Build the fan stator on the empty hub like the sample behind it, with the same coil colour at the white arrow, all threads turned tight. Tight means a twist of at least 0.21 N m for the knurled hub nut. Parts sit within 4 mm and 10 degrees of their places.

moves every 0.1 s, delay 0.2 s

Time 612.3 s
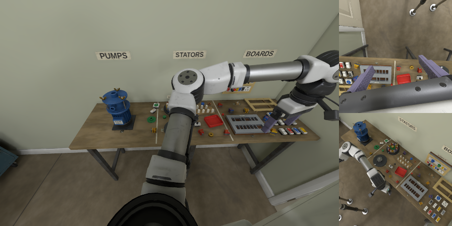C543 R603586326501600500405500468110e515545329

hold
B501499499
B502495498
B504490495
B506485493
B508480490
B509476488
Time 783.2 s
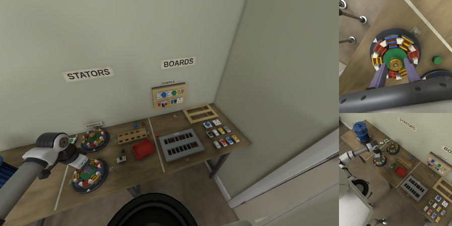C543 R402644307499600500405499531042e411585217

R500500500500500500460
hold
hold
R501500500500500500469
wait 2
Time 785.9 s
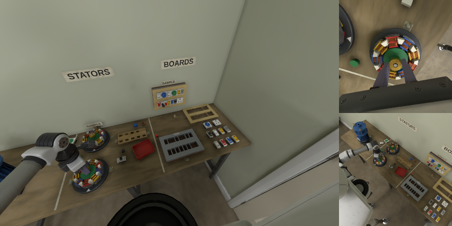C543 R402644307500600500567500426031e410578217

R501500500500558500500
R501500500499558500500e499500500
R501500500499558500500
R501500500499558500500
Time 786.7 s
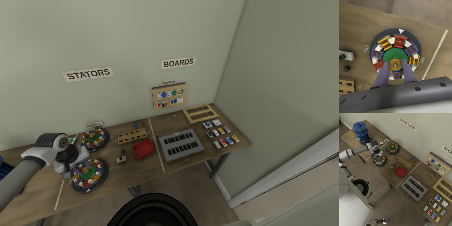C543 R402644307500600501415500447031e410577217

R500500499500513500500
hold
hold
R500500500499500501511
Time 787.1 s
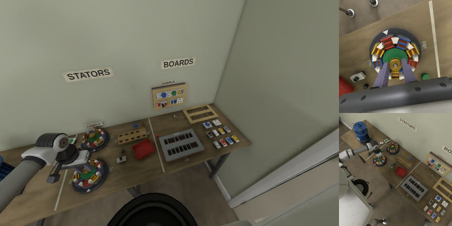C543 R402644307500600501402500479031e410577217

hold
R500500499500499500500
hold
R500500500500498500500
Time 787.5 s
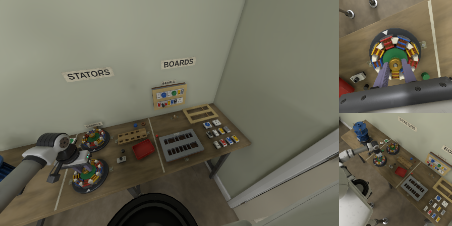C543 R402644307499600500402499480031e410577217

R500500501500486500500
R500500500500471500500
R500500500500457500500
R500500500500447500500
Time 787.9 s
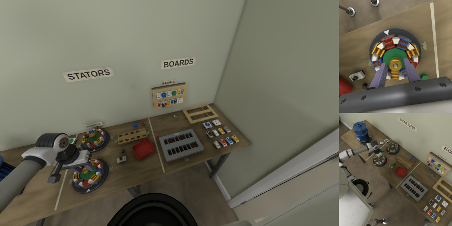C543 R402644307500600500404500471042e410577217

R500500500500443500500e500504499
R500500500500442500500
R500500500501442500500
R500500500501442501500
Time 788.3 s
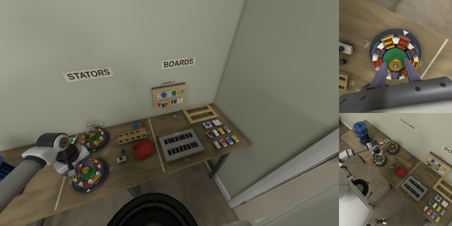C543 R402644307500600500459500409042e410577217

R500500500500442500500
R500500500500442500500
R500500500500442500500
R500500500501443500500
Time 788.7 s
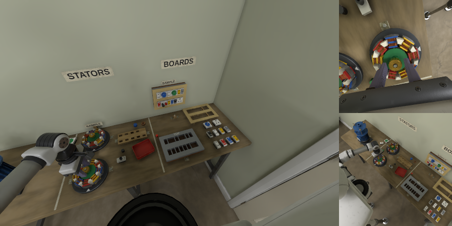C543 R402644307500600500544500410042e410577217

R500500500501443500500
R500500500500442500500
R500500500500442500500
R500500500501442500500e501512498
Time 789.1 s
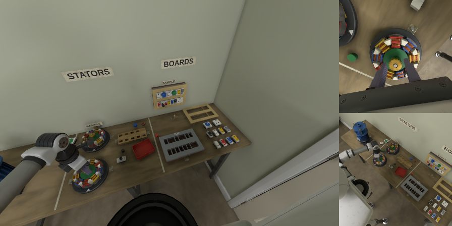C543 R402644307499600501594501465042e410577217

R500500500501442500500
R500500500500442500500
R500500500500442500500
R500500500500442500500e500505501
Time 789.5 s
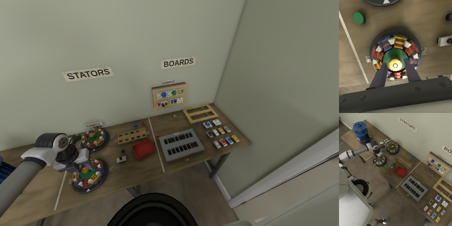C543 R402644307500600501587500550042e411581216

R500500500500443500500
R500500501500443500500
R500500500500442500500
R500500500500442500500e501508498
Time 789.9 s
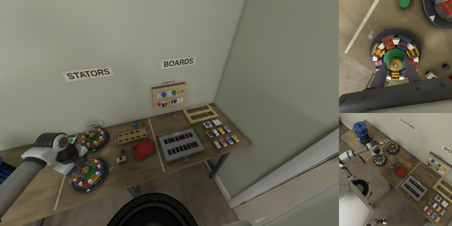C543 R402644307500600500518500598042e411582217

R500500500500442501500
R501500500500444500500
R501500500500452500500
R500500500500463500500
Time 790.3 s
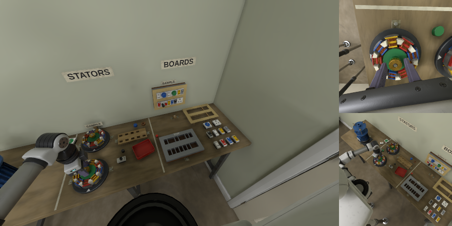C543 R402644307499600500428499570042e411585217

R500500500500479500500
hold
hold
hold
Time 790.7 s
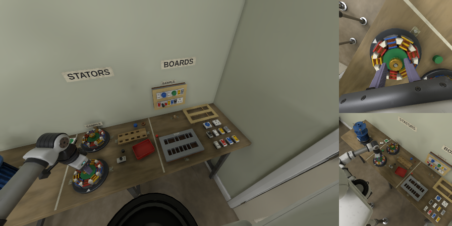C543 R402644307500600500405500532042e411586217

R500500500500500500460
R500500500500500500460
R500500500500500500460
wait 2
R500500500500500500468
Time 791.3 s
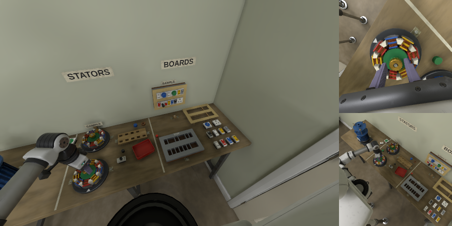C543 R402644307500600500405500531039e411586217

hold
hold
R500500500500508500500
R500500500500522500500
R500501500500537500500
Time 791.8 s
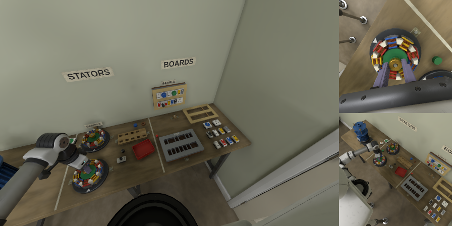C543 R402644307500600500405499532031e411586217

R500501500500549500500
R500501500500555500500e500498499
R500501500500557500500
R500501500500558500500
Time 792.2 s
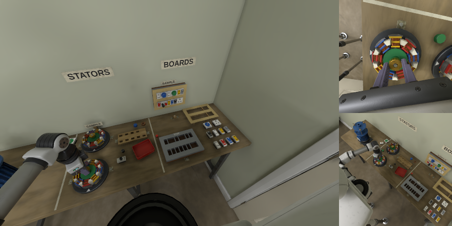C543 R402644307499600500441499580031e411584217

R500501500499558500500
R500501500499558500500e500499499
R500500500500558500500
R500500500500558500500
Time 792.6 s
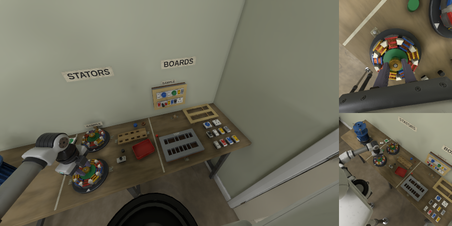C543 R402644307500600500523500597031e411582217

R500500500499557500500
R500500500499557500500
R500500500500558500500e500498499
R500500500500558500500
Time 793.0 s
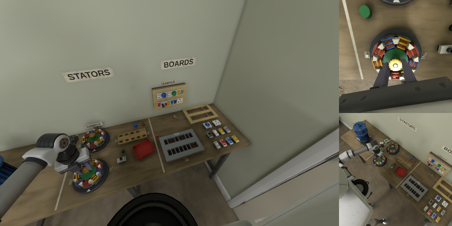C543 R402645307500600500589500545031e411581217

R500500500500558501500
R500500500500558501500
R500500500500558500500e500499500
R500500500500558500500
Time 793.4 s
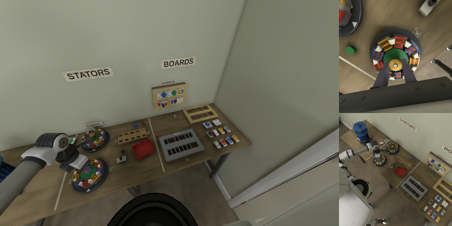C543 R402644307500600501592500461030e410579217

R500500500500558500500
R500500500499558500500
R500500500499558501500e499499500
R500500500500558500500
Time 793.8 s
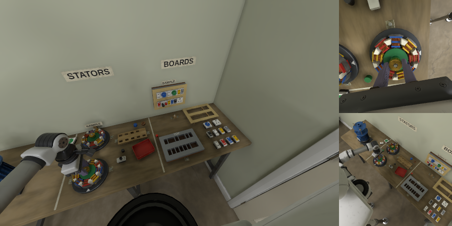C543 R402644307500600501529501404030e410578217

R500500500499558500500
R500500500499558500500
R500500500499557500500
R500500500500552500500e500501500
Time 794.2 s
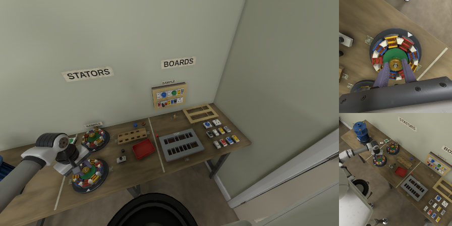C543 R402644307500600501445500416030e410577217

R500500500500544501500
R500500500500530501500
hold
R500500500500503500500
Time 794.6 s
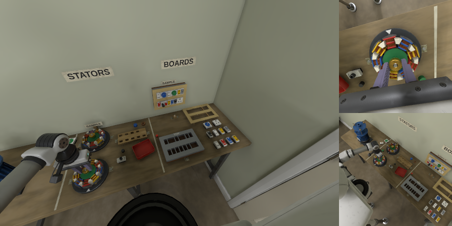C543 R402644307500600501403500477030e410577217

hold
hold
R500500500500500501512
hold
hold
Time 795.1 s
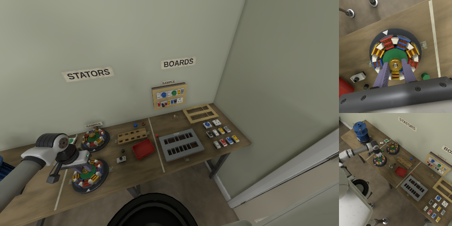C543 R402644307500600501402500479030e410577217

hold
hold
hold
R500500500500492500500
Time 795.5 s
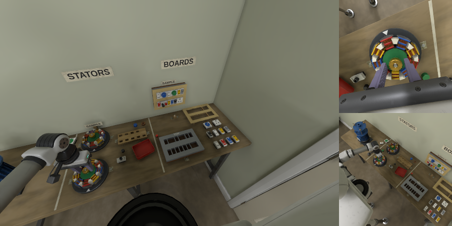C543 R402644307499600501402499479042e410576217

R500500500500478500500
R500500500500463500500
R500500500500451500500
R500500500500445500500e499505500
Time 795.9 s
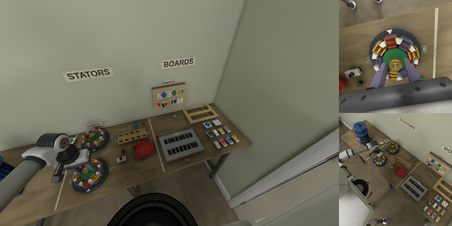C543 R402644307499600501409499458042e410576217

R500500500501443500500
R500500500501442500500
R500500500501442500500
R500500500500442499500
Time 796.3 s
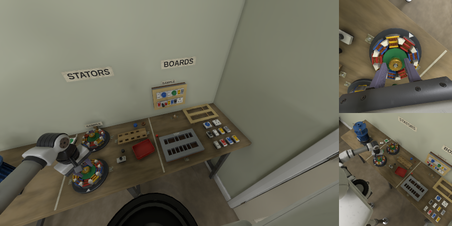C543 R402644307499600500470500405042e410578217

R500500500500442499500
R500500500501442500500e500504499
R500500500501442501500
R500500500500443500500
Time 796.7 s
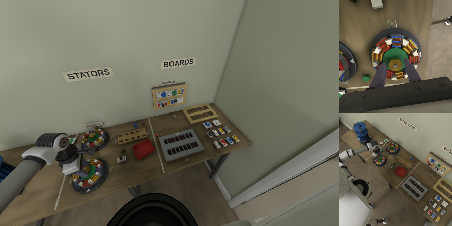C543 R402644307500600500554500416042e410578217

R500500500500443500500
R500501500500442500500e501506499
R500500500501442500500
R500500500501442500500
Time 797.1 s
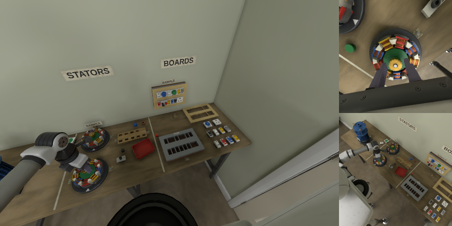C543 R402644307499600500600501498042e410580217

R500501500500442500500
R500500500500442500500
R501500500500442500500
R500500500500442500500
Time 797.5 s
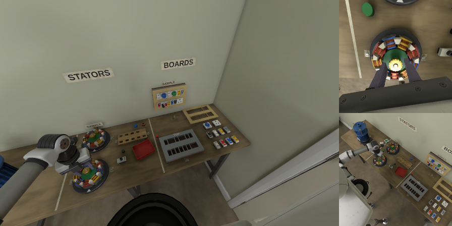C543 R402646307500600500566500575042e411582217

R500500500500443500500e500507500
R500500500500443500500
R500500500500442500500
R500499500501442501500
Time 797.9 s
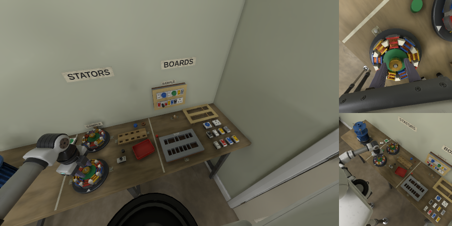C543 R402645306500600500496500600042e411583217

R500500500501442500500
R500500500500447500500e500506502
R500500500500457500500
R500500500500471500500
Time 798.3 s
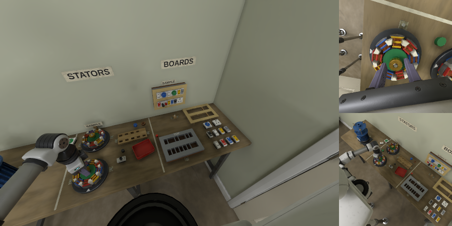C543 R402644307500600501421499561042e411584216

R500500500500487500500
hold
hold
R500500500500500500460
